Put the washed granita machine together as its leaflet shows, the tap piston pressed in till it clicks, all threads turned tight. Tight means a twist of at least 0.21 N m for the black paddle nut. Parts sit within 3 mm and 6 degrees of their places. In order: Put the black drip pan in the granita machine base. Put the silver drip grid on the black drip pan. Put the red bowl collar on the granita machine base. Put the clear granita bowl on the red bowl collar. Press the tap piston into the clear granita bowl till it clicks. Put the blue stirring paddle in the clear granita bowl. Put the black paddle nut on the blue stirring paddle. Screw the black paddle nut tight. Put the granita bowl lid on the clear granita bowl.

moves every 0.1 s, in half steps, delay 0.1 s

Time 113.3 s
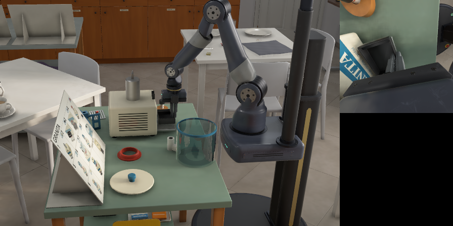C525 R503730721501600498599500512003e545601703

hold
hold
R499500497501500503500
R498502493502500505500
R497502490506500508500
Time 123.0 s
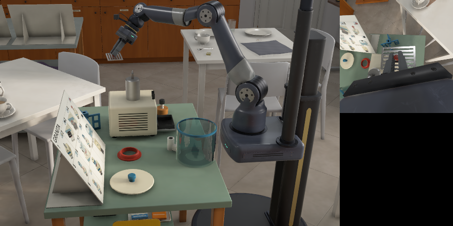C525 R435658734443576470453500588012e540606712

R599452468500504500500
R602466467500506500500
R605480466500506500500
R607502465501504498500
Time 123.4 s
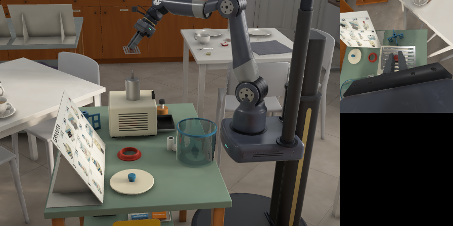C525 R456649727442576473457500590012e560595701

R602524467499504497500
R590552471498504499500
R578572476500504500500
R563588481501504498500
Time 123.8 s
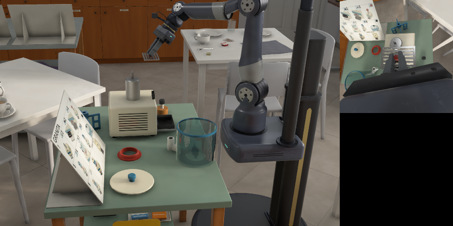C525 R477656720440576474460500592012e578590690

R552598484
R538602488500502500500
R531608489500502500500
R526610492
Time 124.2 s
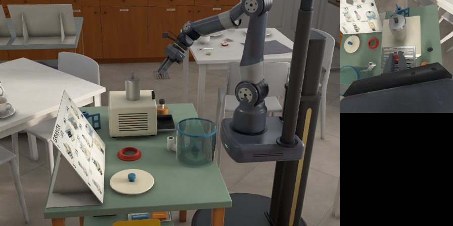C525 R487678717440576475462500593012e582590688

R521610494501502498500
R514610496
R511610498
R509610499
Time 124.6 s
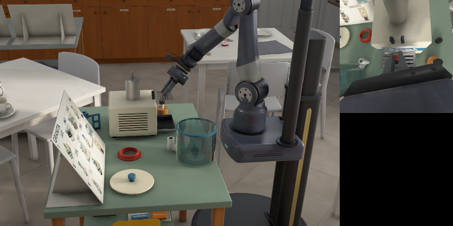C525 R491699716440577476463500593012e571591696

R506604500
R502588501
R502564501
R503532499
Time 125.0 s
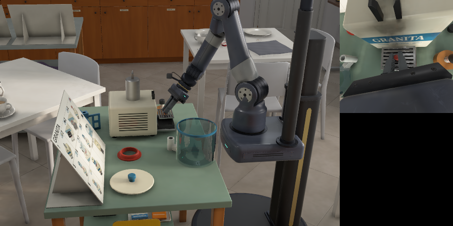C525 R492723716440577476463500593012e554599710

R502510501
hold
R500498500
hold
R499500497494500504500
R497502497490502509500
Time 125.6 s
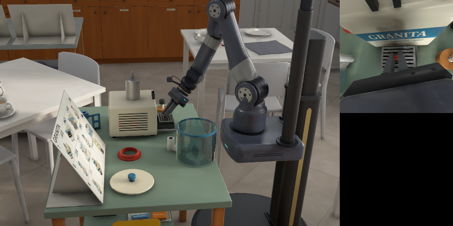C525 R492726716440577476463500593012e550601712

R496502499489502513500
R497500497490502511500
R498504499494502506500
R500508500499500504500
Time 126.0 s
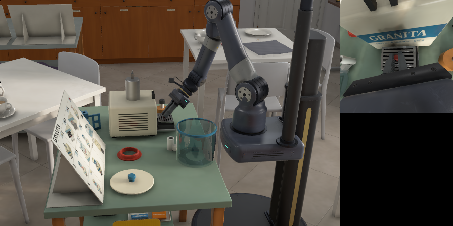C525 R491726715434570472464504593012e548604717

R505506504
R508502507
R508500509
R504502506501500496500
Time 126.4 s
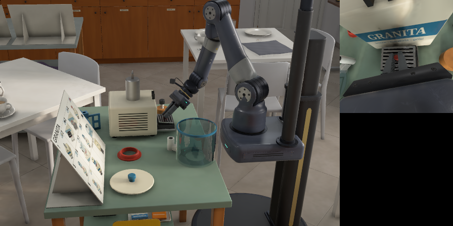C525 R492727716433569471464504593012e547605719

R501506503504500493500
R500508500510500489500
R500510500513500487500
R498508499510500491500
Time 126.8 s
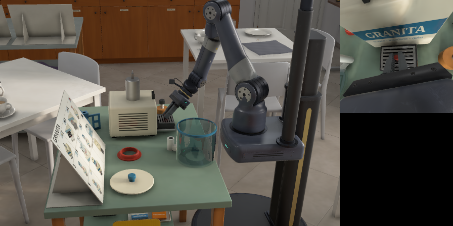C525 R492729716437573473464503593013e547604718

R497508497504500493500
R498506495503500497500
hold
R501500498
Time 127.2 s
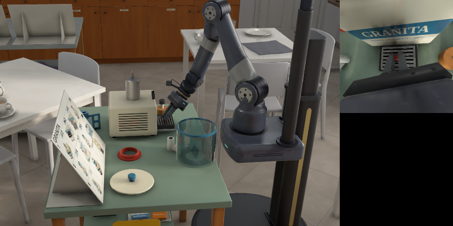C525 R491731716441577477464500593013e546604715

hold
hold
R500500500500500500515
hold
hold
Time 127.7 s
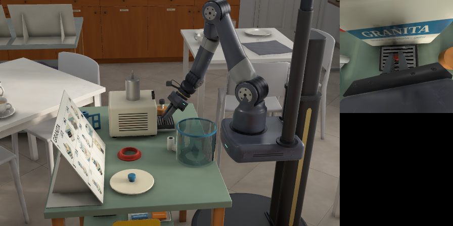C525 R491731716440577477464500593019e546604715

hold
hold
hold
R500466500
R501430498500500500540
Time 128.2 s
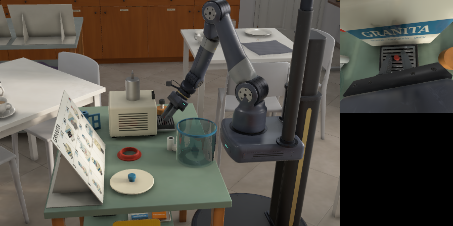C525 R491731716440577477464500593028e546604715

R499400496503500499540
R497388490505500498540
R491382484510500495540
R486386474516498491540
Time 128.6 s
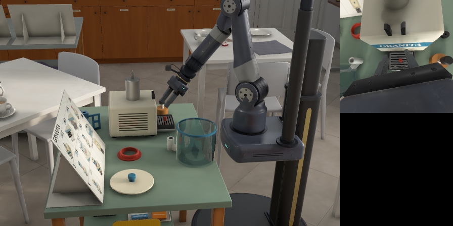C525 R491708714442579480464497593051e563594701

R480408459526494486540
R473428449534490482536
R467458440541484478500
R462486432547480474500
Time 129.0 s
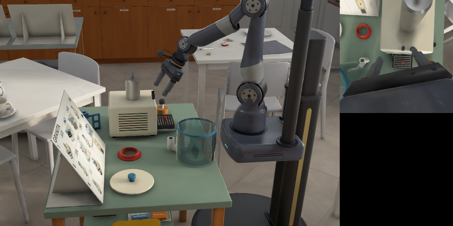C525 R486690704452587494457482589087e580590688

R459514429550476472500
R459534429550470471500
R459548427550468466500
R461558428546466463500
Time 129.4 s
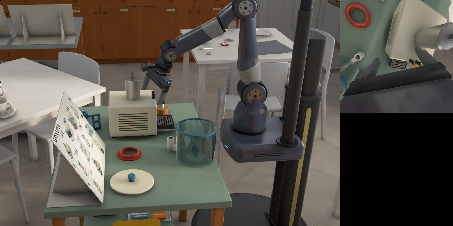C525 R478692691468593518439465571100e568591685

R463564428543468462500
R460568425541468459500
R461568423542470457500
R461568423540474457500
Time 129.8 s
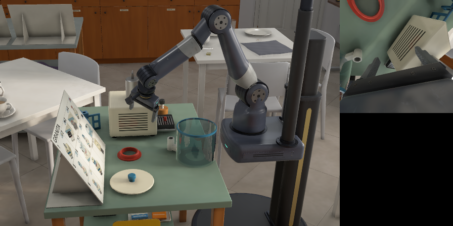C525 R468707672490588547412470537100e541602671

R460568425538480456500
R463568428538488458500
R469564437531494464500
R479552457521498475500
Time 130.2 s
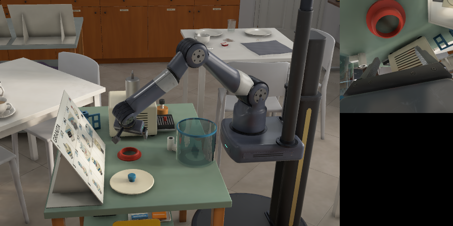C525 R461721658507573568403490520100e518629651

R487534477511498487500
R496514492504500495500
R500502500
R501500503499500502500
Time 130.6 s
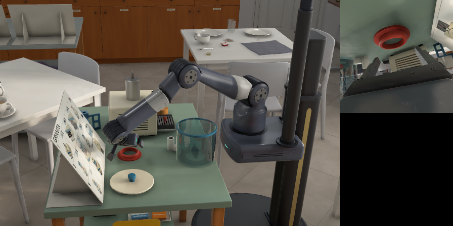C525 R458729651515564575402501519100e511647644

hold
hold
R501516503
R501536504
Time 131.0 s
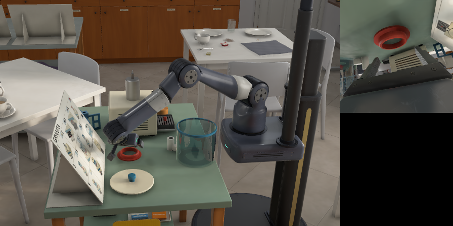C525 R458729651514564575402500519100e511647644

R501542504
R501536503
R502520501
hold
